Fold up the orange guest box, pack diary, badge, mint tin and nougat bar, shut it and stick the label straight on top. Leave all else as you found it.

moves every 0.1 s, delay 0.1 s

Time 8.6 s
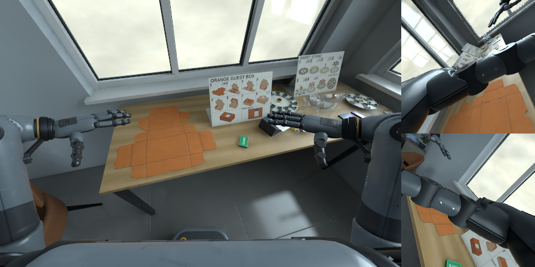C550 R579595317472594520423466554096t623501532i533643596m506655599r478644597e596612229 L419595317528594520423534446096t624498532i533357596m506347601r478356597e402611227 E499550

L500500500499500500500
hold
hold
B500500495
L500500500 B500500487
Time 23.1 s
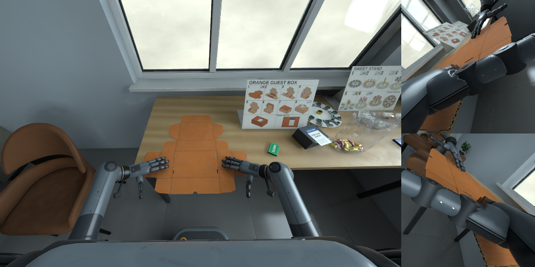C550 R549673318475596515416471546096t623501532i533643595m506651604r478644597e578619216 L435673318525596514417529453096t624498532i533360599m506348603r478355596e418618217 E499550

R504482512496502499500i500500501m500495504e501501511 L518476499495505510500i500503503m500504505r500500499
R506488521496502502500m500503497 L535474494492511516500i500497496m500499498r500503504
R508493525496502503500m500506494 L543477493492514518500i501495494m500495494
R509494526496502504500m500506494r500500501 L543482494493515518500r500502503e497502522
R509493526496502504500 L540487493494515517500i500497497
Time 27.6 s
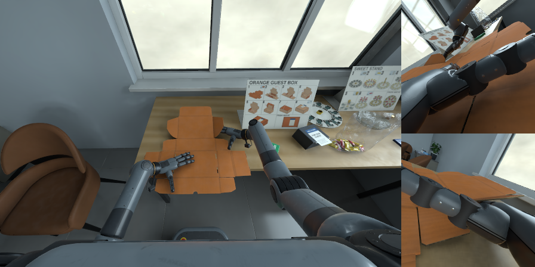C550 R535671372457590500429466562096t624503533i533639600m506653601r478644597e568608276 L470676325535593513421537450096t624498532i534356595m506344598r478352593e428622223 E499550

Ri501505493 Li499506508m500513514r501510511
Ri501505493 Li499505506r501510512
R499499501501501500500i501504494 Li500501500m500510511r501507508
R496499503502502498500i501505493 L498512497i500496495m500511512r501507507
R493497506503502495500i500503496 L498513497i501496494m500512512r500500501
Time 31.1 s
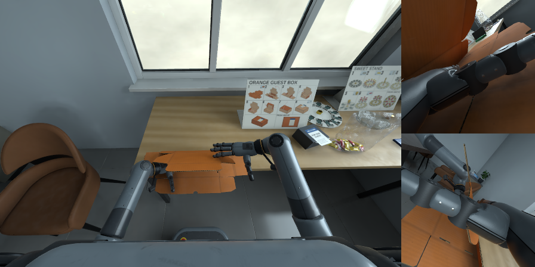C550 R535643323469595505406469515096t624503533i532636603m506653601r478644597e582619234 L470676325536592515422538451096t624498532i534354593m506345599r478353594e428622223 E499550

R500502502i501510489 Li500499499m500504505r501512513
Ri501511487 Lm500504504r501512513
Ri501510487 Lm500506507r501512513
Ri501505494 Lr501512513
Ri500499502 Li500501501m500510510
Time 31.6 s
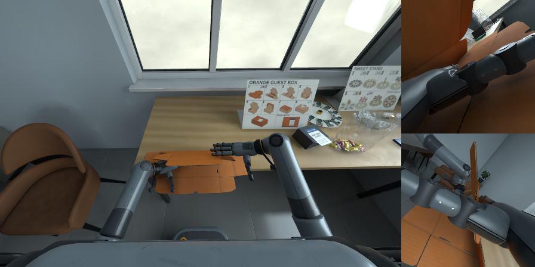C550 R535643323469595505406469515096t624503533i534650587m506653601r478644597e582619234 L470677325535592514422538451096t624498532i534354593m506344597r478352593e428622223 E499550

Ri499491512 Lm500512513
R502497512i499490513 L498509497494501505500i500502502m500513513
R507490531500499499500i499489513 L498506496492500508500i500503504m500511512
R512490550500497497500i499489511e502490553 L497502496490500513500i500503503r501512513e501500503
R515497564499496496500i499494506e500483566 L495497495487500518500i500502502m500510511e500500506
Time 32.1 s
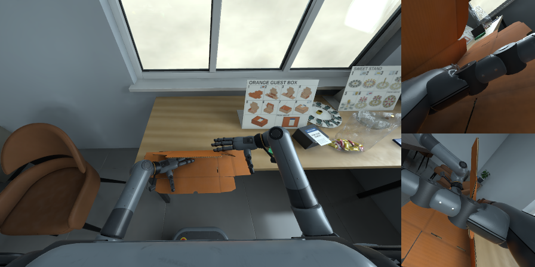C550 R539640338472596504405471512096t624503532i532636604m506653601r478644597e583617247 L470674325527596510419528448096t624498532i533357596m506345599r478354595e428622223 E499550

R519510567499496495500i500500499e498477567 L495493496486501522500e498501512
R524525559500496495500i501506493 L496491497485502524500i500502501
R530531547500498495500i501508491 L497491498485503525500i500501501r501509509
R538525536500503492500i501507492 L497490500486504526500i500499500m500510511r501507507
R540517525500506490500i500503497 L498490501487504526500r501505504
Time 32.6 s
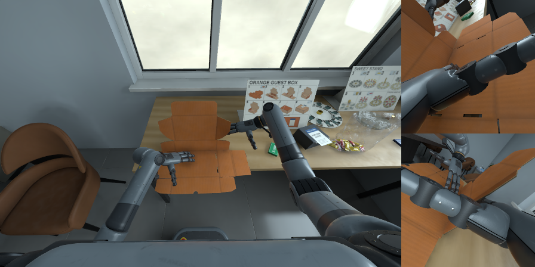C550 R553651363480598501402480510096t624502533i533642597m506653601r478644597e582603277 L468665324496600495414494449096t624498532i533358597m506346599r478357599e426622232 E499550

R534512518500506491500 L499490502487504525500m500511512r500503503
R523508512500504494500 L500494502489503520500i500500499m500512513r500500499
R511505507 L500501500492502513500i500499499m500513513r500496495
Li500498497m500511511
R500501501 L498508498m500509509r500497497
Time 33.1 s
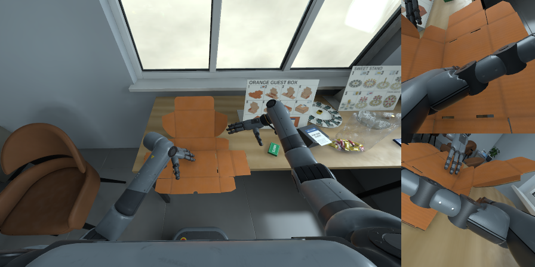C550 R564654368489599501402489515096t624502532i533643596m506653601r478644597e583598281 L467659325475596488416472453096t624498532i533357597m506347601r478356596e426621242 E499550

Lr500499500
R494505503500504502500 L498511497496500504500i500497496
R479513509500512507500 L497515495498498498500m500510510
R466519514499518511500 L496521494500497491500
R460521516499520512500 L497526493502496486500i500498498m500511511
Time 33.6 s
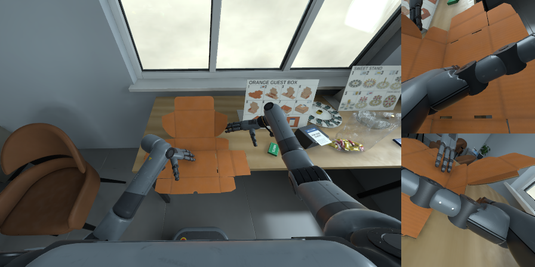C550 R555659371480598503407480531096t624502532i533643596m506653601r478644597e579602280 L467662325486599491415483450096t624498532i534356595m506346600r478356597e425622236 E499550

R457519516499518510500 L498528493504496484500m500512512
R454517514499514507500 L499529495505497484500m500512512e506501475
R459513512499510505500 L500529496506498484500i500502502m500511512
R477507507 L501528498506500485500m500511511r500501501
L501526499505501487500i500502502r500503503
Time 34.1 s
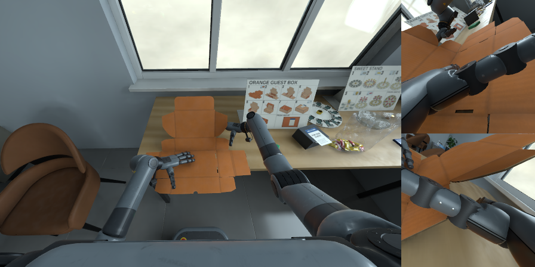C550 R535666378470595506419471551096t624502532i533643596m506653601r478644597e568605280 L470673324524597507418524447096t624498532i533357596m506345599r478354594e428622223 E499550

R500500501501501500500 L502523500504501489500m500513513r501506506
R501494500501499499500 L502519500502500492500i500501501r501508509
R501476501502495496500 L500514498i500502502m500512512r501511511
R501461499503491494500 Li500502503r501509510
R499456494504487495500 Li500502503m500511511
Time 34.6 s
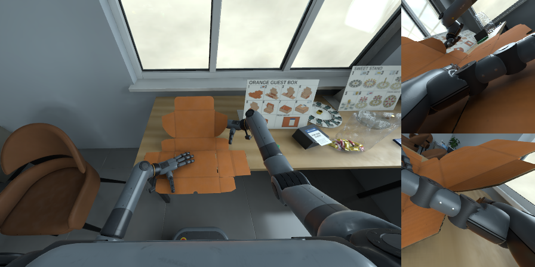C550 R536656377474596508415473545096t624502532i533643596m506653601r478644597e570606278 L471677325540591515424542450096t624498532i533357596m506346600r478354595e428622223 E499550

R499457486504484497500 Li500502503m500509510r501507508
R498457477502484499500 Lm500508509r501506508
R498461465500486500500 Li500501500m500508509r501506507
R499468453499489501500 Li500497496m500510510r501507509
R501480445499492501500 Li501496494m500511512r501510511
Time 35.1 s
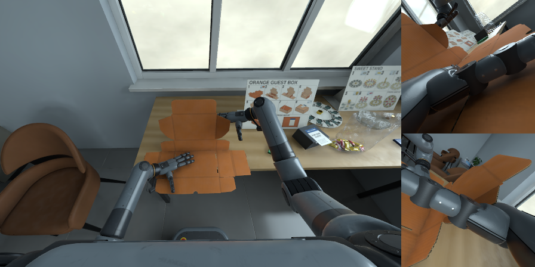C550 R535634361475597506405474520096t624502532i533643596m506653601r478644597e578609270 L471677325540591515424542450096t624498532i533356595m506345599r478353594e428622223 E499550

R501494443499494503500 Li500498497m500512513
R500506446499496504500 L498509498496501503500i500502502m500513513r501507508
R500516451499498504500i500500501 Li500503504m500510511
R500521457 Lm500508508r501505506
R500522464i500499502 Li500501502m500507507r501505506
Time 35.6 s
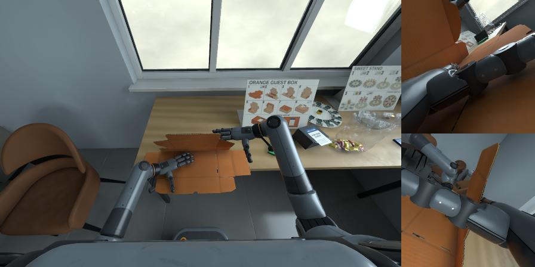C550 R535638331470595505406469515096t624502532i533644596m506653601r478644597e582618245 L471677325540590515424542451096t624498532i533356595m506346600r478353594e428622223 E499550

R500520472i500498503 Li500501501m500505505r501505506
R500517480i500502497e496503477 Li500502502m500507507r501505505
R501513488500500498500i501504494e496502486 Lm500509509
R501508495 Li500504504m500511512r501506507
Ri500503495 Li499505505r501511512
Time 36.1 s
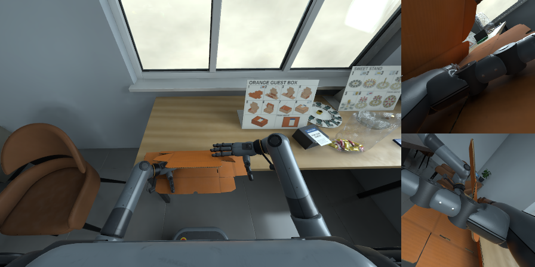C550 R535645323471596505406471515096t624502532i534646592m506653601r478644597e581619234 L471677325540590515424542451096t624498532i533357595m506345599r478353593e428622224 E499550

R499500500499499500500i500499500 Li499505505m500510511r501510511
Ri499495506 Li499505506m500511512r501511512
Ri499491511 Li500503505m500512512
Ri499494508 Li499504505m500512512
Ri499496506 Li500502502m500510510r501510511
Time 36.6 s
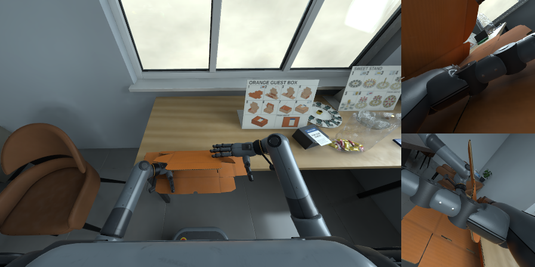C550 R535645323471596504406470514096t624502532i533641598m506653601r478644597e581619234 L471677325540590516424543451096t624498532i533359598m506347602r478355596e428622224 E499550

R501501502i499496505 Li500501501m500509509r501511511
Ri500497503 Li500499499m500508508
R499501501i500500501 Li500498498m500507507r501510510
R499501501i501504495 Li500497496m500506506
Ri501507491 Li501496494m500506506r501511511
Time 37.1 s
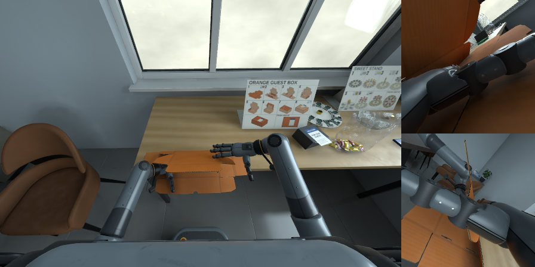C550 R535645323471596504406471515096t624502532i533641598m506653601r478644597e581619234 L471677325540590516424542451096t624498532i533356595m506346601r478354595e428622223 E499550

R501497508i501507491 L497508496494500506500i500499498
R506488527500499500500i501506491 L496503496492500511500i500502501m500507507r501512512
R510484547500498499500i500503496 L495497495489500516500i500503503m500508508
R514492563500496497500i500497503 L495493495487500519500i500502503m500509510
R517506567500496496500i499492510 L495491496487500521500i500500501m500510510r501512512
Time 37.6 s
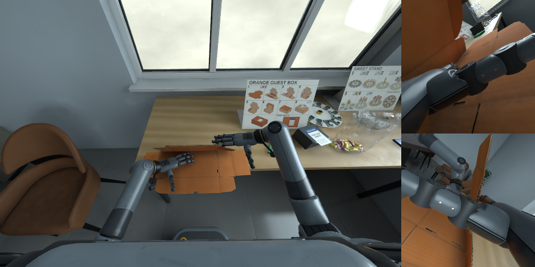C550 R541641345473596503404473510096t624502532i534647591m506653601r478644597e583615254 L469672324522597506418521447096t624498532i533357596m506346600r478356597e426622223 E499550

R522522560500496496500i499492510 L495490497487501522500m500509510r501512512
R528531549500497495500i499496505 L496489498486503523500m500510510e499501525
R537527537500502492500i500500501 L496488500486504525500m500509510r501509509
R541518527500506490500i500502498 L497488501487504526500r501507506
R536512519500506491500 L498491501488504524500r500503502
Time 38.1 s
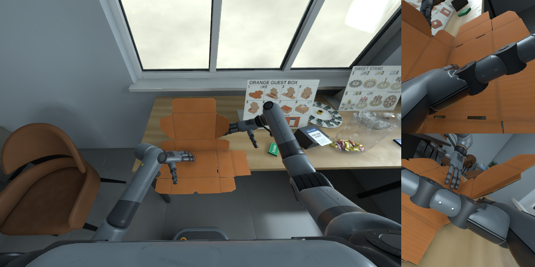C550 R557652365483599501402483511096t624502532i533642597m506653601r478644597e583601278 L468662324489599492415486450096t624498532i533357596m506347601r479360602e425622235 E499550

R525509513500504493500 L499496501489503520500r500498497
R513506508500503496500 L498502500492502514500m500508508r499492491
L498506499m500507507r499491490
L498508498m500506506r500496496
Lm500507508r500500501
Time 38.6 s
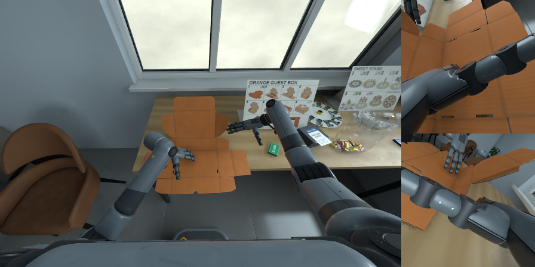C550 R564654368490599501402489516096t624502532i533643596m506653601r478644597e583598282 L467659325475596487416472453096t624498532i533357596m506345599r478353594e425621242 E499550

Lm500510510r500502503
L499509498m500512512
L499511499m500513513
L498511498m500511511
Lm500508509
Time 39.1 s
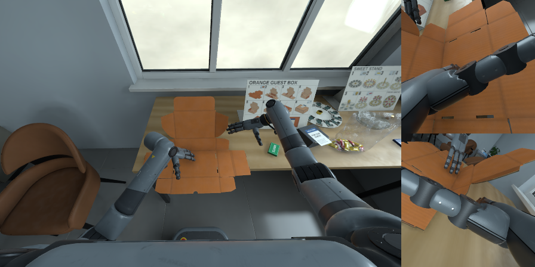C550 R564654369490599502402489516096t624502532i533643596m506653601r478644597e583598282 L468659325475596488416473453096t624498532i533357596m506346600r478355597e425621242 E499550

L497512498m500506508
Lm500505506
hold
Lm500510511
hold
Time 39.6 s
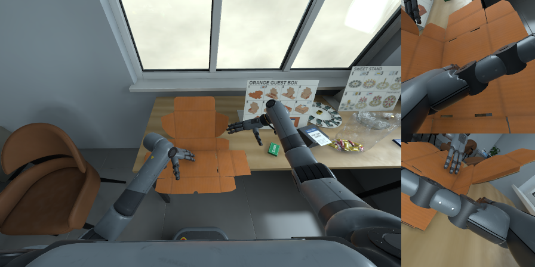C550 R564654369490599502402489516096t624502532i533643596m506653601r478644597e583598282 L467660325476596488416473453096t624498532i533357596m506344598r478355597e425621242 E499550

Lm500510511
R499504500 Lm500511512
R496514495500501498500
R493525489499503497500 Lm500511512
R491529487499504497500 Lm500512512
R491526486499503497500
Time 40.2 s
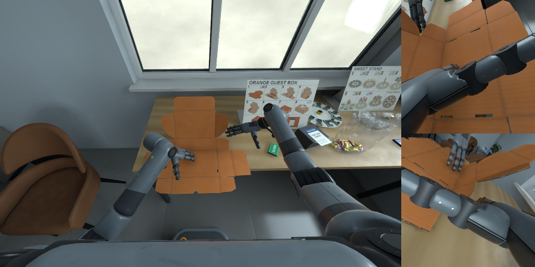C550 R562661365493600501402492519096t624502532i533643596m506653601r478644597e583603276 L467660325476596488416473453096t624498532i533357596m506345599r478355597e425621242 E499550

R494516482 Lm500512512
R497505479500500500500 Lm500510511
R496498475501497502500 Lm500508509
R493495469500494504500 Lm500506508
R493491459500493505500 Lm500506507
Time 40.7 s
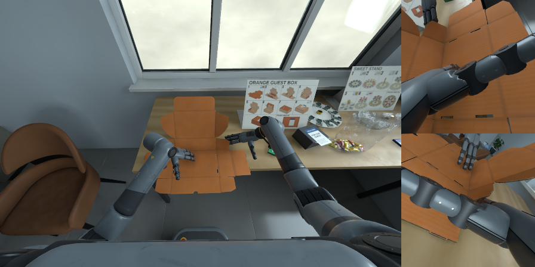C550 R558665350492600502402492516096t624502532i533643596m506653601r478644597e585611262 L467660325476596488416473453096t624498532i533357596m506345598r478355597e425621242 E499550

R492489455500494506500 Lm500506508
R486492469500494506500i500500501 Lm500509511
R477499487500493506500e492506494 Lm500511512
R471508493499493505500 Lm500509510
R469513492499494505500i500500499m500501499 Lm500506507
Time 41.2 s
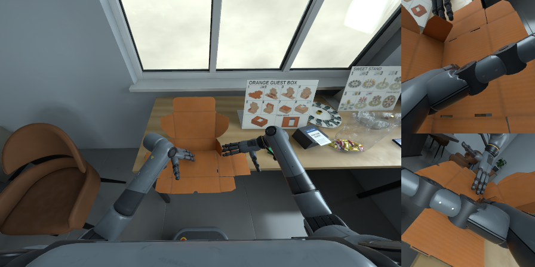C550 R548662336482598501402482505096t624502532i533642597m506652602r478644597e585615250 L467660325476596488416473453096t624498532i533357596m506345599r478355597e425621242 E499550

R470509494499496503500i500502497 Lm500507508
R472503499m500501498 Lm500508509
R476503504i501504495m500501499r500501498 Lm500509510
R481505508500500500500m500499500r500504494 Lm500510511
R487506509m500499501 Lm500511512
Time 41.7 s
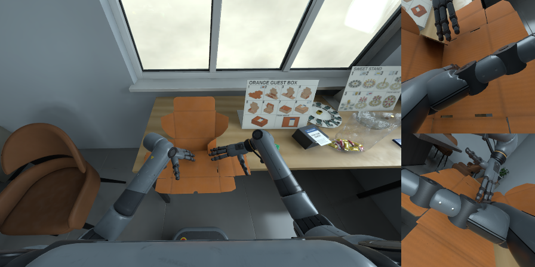C550 R535665334479598500402479501096t624502532i533643596m506654600r478644597e580617252 L467660325476596488416473453096t624498532i533357596m506344598r478355597e425621242 E499550

R492505508i500500499m500499501r500503495 Lm500513513
Rr500499500 Lm500513513
R503501502i500498502r501496505 Lm500513513
R515498498r501494508 Lm500512512
R527495495500500501500r501496506 Lm500510511
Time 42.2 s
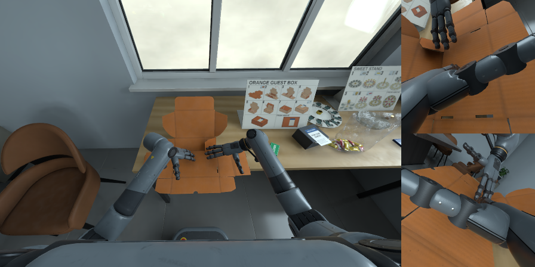C550 R533665336479598500402479501096t624502532i533644595m506653601r478646594e580617252 L467660325476596488416473453096t624498532i533357596m506346599r478355597e425621242 E499550

R532494494r501496506 Lm500509510
R531495495499500501500r501496505 Lm500507509
R517497498r500500501
R505500501r500502497 Lm500509510
R501502502r500504495 Lm500511511
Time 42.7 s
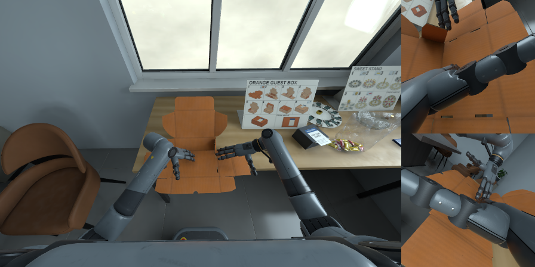C550 R545662333477597500403477501096t624502532i533643596m506653601r479641601e585616249 L467660325476596488416473453096t624498532i533357596m506344598r478355597e425621242 E499550

Lm500509510
Lm500511512
Lm500513513
R503502493500501502500
R512506471500502505500 Lm500513513
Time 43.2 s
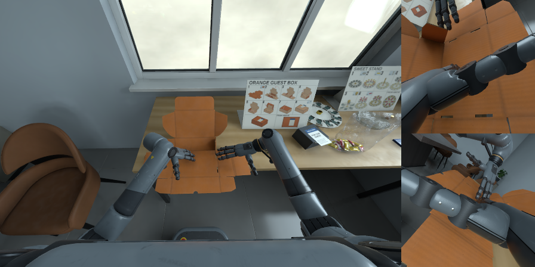C550 R546663333477597500403477501096t624502532i533643596m506653601r478644597e585616248 L467660325476596488416473453096t624498532i533357596m506345599r478355597e425621242 E499550

R518509451500503508500e503506447 Lm500512512
R516510444500504509500 Lm500510511
R508511443500504509500 Lm500508509
R497511443500503508500 Lm500507508
R490511444500503508500 Lm500506508
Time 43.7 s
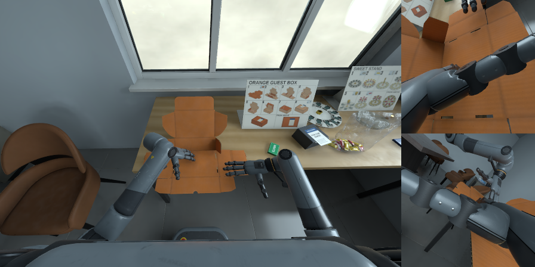C550 R551667302462592504408462508096t624502532i533643596m506653601r478644597e584617217 L467660325476596488416473453096t624498532i533357596m506345598r478355597e425621242 E499550

R488511444500503508500 Lm500506508
R487513445500503507500 Lm500507509
R485517451500503507500 L500510499m500510512
R482525462499502506500e479493474 Lm500508509
R477537479499501505500 Lm500505506
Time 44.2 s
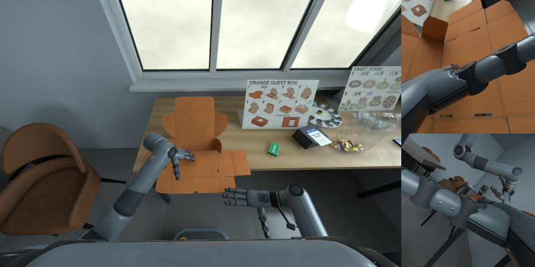C550 R543674276452587508414451513096t624502532i533643596m506653601r478644597e574611193 L467660326476596488416473453096t624498532i533357596m506344598r478355597e425621242 E499550

R471543497500500503500 Lm500501501
R467536512500500502500 Lm500496495
R463524525e493515526 Lm500495493
R460512536e499514530 Lm500495493
R465501533e498510525 Li500501501r500502502
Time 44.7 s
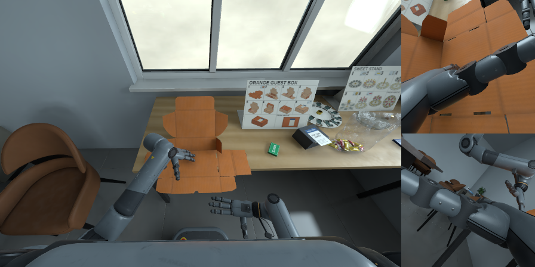C550 R523691282447585508416447513096t624502532i533643596m506653601r478644597e569618204 L467660325475596487416472453096t624498532i533356595m506339590r478354595e425621242 E499550

R481486515 Li500502503m500501502r500504504
R495474500500499500500 Li500504504m500504506
R502467500500498500500 Li499505505m500507510r501506506
R503466509500496500500 Li500503503m500511514r501506507
R503468517500494498500 Li499504505m500511515
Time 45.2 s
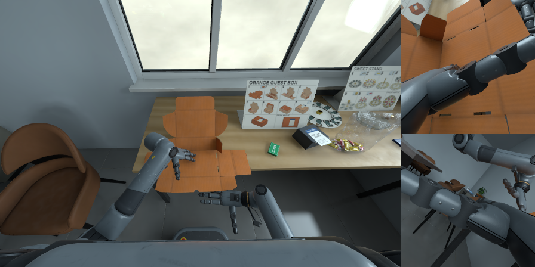C550 R518680285448585507416447511096t624502532i533643596m506653601r478644597e571617204 L467660326475596487416472453096t624498532i533357596m506340592r478357597e425621243 E499550

R503471524500493496500 L497510497m500512514
R503475530499493496500r500502498 Lm500512514r500501502
R502481533499494496500r500503496 Lm500510512r500498498
R502488534500495495500r499504494 Li500501501m500506507r499495494
R502494531500496496500r499505493e502506533 Li500500499m500503504
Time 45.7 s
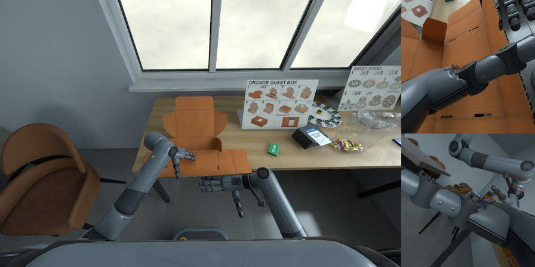C550 R520667299455589500411455499096t624502532i533643596m506653601r478643598e577620218 L468659326476596488416473452096t624498532i533359599m506343597r478358600e425621242 E499550

R501498527499498497500r499506492 Li500498496m500500501r499495494
R500502523499501498500r499506493 Li500497495m500498498r499495494
R500506519r500502498 Li500496495r499495494
R500507515r500498504 Li500499500m500504506r499496494
R501507511r501492511 Li499504506m500506509r500496494
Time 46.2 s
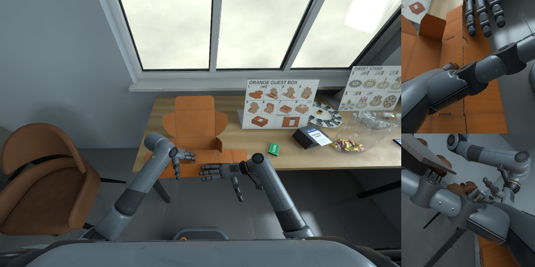C550 R521668309457590499410457497096t624502532i533643596m506653601r478649591e577621229 L467660325474596486417471453096t624498532i534355592m506338589r478351592e425621243 E499550

R501506508r501489513 Li499504506m500509514r500498496
Rr501489513 Li499505507m500511515r500503504
Rr501492509 Li499506508m500511515r501506508
Rr501495505 L498508498m500511515
R509502499r500502497 Li500503503
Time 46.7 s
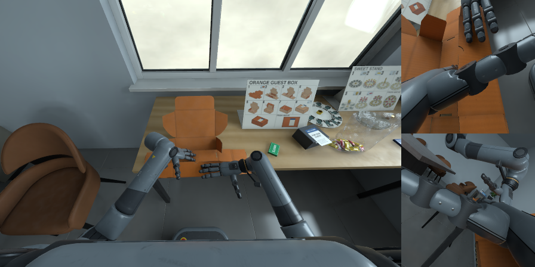C550 R521668311456590500410456497096t624502532i533643596m506653601r478644598e576621230 L468660325475596487417471453096t624498532i533357597m506341593r478353594e426621243 E499550

R527497492498501497500r499505494 Li500498497m500511515r500502502
R541491483499501495500r499505494 Li501496494r500501501
R544489473499502493500r499505494 Li501496494
R541492469499503492500r499504494 Li500498496m500510512r500501501
R540498472499502492500r500504494e512488469 L496509496i500501502m500508511r500500501
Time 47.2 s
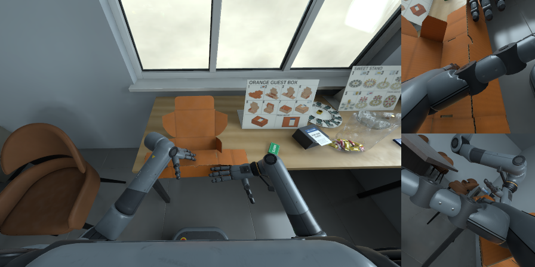C550 R540664300465594501406465499096t624502532i533643596m506653601r478648592e585616217 L468660326475596487416472453096t624498532i534354592m506342595r478356597e425621242 E499550

R541502477499501494500r500504493 Li500503504m500507509
R541504479499501494500r500499501 Lm500505507
R538503481499501495500r500497505 Lm500508510r500499498
R530503485499500496500 Li500501502m500510513r499496494
R520502490499500497500r500499501 Li500502503m500511515
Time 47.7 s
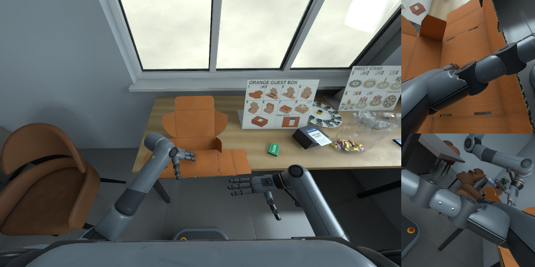C550 R560665289474597501403474501096t624502532i533643596m506653601r478648593e590610206 L467660325475596487417472453096t624498532i533356595m506340592r478355596e425621242 E499550

R509501496r500498502 Li500503504
R502501500r500497503 Lr499496494
R500501501r500498503 Li500501501r500497496
L497509497i500499498m500509512r500499499
Rr500499501 Li501496494m500508510r500501502
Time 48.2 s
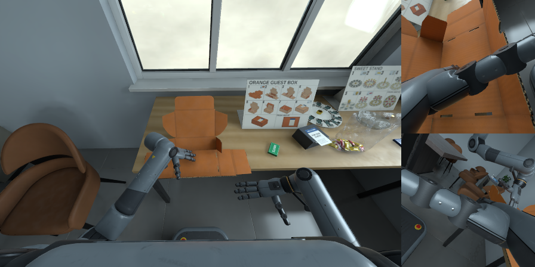C550 R563666287475597500403475501096t624502532i533643596m506653601r478645596e591609205 L468660325475596487416472453096t624498532i533358597m506342595r478351591e425621242 E499550

L496511497i501496494m500507509r500503504
Rr500500499 L496512497i500499498m500506508
Rr500500499 Li500502503m500505507r500503503
L497512497m500504506
Li500502503r500502502
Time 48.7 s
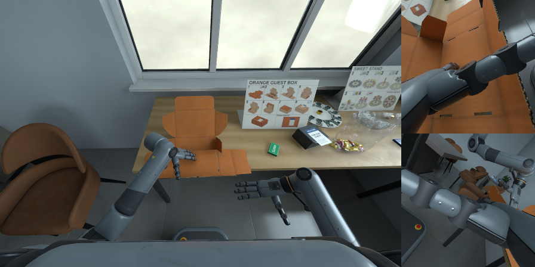C550 R563666287476597500403476501096t624502532i533643596m506653601r478644597e591609205 L468661326476596488416473453096t624498532i534356594m506341593r478354595e425621242 E499550

Li500502503r500503504
Li499504505m500508511r501505506
Li499506507m500510514r501507508
Lm500511515r501508509
L497511497i499505505r501508508
R498505507500500499500 Li500503503m500511514
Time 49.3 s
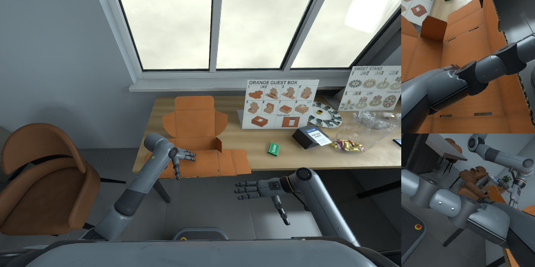C550 R563666287475597500403475501096t624502532i533643596m506653601r478644597e591609205 L468660326476596489416474452096t624498532i533358598m506342595r478357599e425621242 E499550

R495517520500500497500 Li500502501r500504503
R492520531500499497500 Li500500499r500502501
R493508532 Li500499498m500509511r500499499
R494495529 Li500497497m500508510r500497497
R494489527500500499500 Li500499500m500507509r500498499
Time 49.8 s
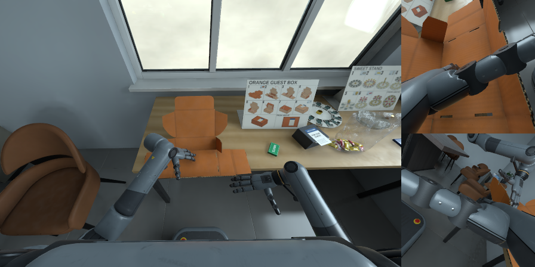C550 R560671299479598500402479500096t624502532i533643596m506653601r478644597e591613218 L468660325476597489416474452096t624498532i533358596m506342595r478357598e425621241 E499550

R493489533r500499502 Li500502503m500505507r500499499
R495488547r500497504e497505542 Li500501501m500504506r500499500
R493489550r501496506 Li500501502m500504506
R483492535r500498503 Li500502502m500505507r500501501
R474498518r500502498 Li500503504m500507510r500503503
